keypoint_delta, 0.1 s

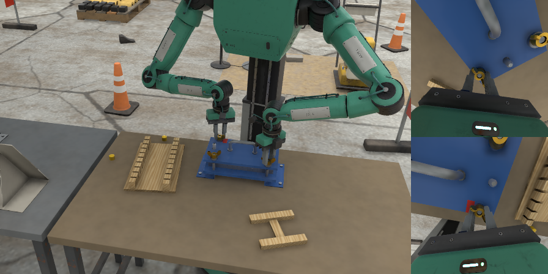R 71 913 1469, 0 100 0, -98 0 -21, 22. L 252 912 1295, 0 100 0, 82 0 58, 23. Base. Camera 1879, 1 53 85, 100 -1 0

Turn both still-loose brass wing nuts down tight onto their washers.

R501500500477499495521499504 L500500500480499488521500511 B500500500
